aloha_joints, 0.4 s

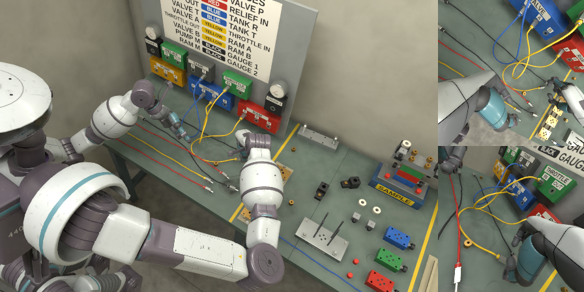R joints 57 55 -47 100 70 -52 -12, 712 -267 855, 3 3 -100, 73 68 4, 16, tips 24 33 133, 26 83 135, 8 54 93. L joints 44 14 -28 119 49 -102 119, 574 -86 966, -16 -90 -41, -39 -32 86, 15, tips 21 -33 153, 23 -83 155, 8 -54 93. Torso joints 498. Base. Camera -68 -651 2067, 50 32 -80, 56 -83 2
[0.771, 0.252, -0.497, 2.072, 0.856, -1.772, 2.078, 0.13, 0.021, -0.033, 0.153, 0.023, -0.083, 0.155, 0.008, -0.054, 0.093, 1.003, 0.957, -0.822, 1.746, 1.214, -0.907, -0.201, 0.13, 0.024, 0.033, 0.133, 0.026, 0.083, 0.135, 0.008, 0.054, 0.093, 0.498, 0.000, 0.000, 0.000]

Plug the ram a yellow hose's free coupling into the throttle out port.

[0.771, 0.252, -0.496, 2.070, 0.857, -1.772, 2.077, 0.13, 0.022, -0.033, 0.153, 0.023, -0.083, 0.155, 0.008, -0.054, 0.093, 0.991, 0.945, -0.826, 1.718, 1.210, -0.887, -0.223, 0.13, 0.024, 0.033, 0.133, 0.026, 0.083, 0.135, 0.009, 0.054, 0.093, 0.499, 0.000, 0.000, 0.000]
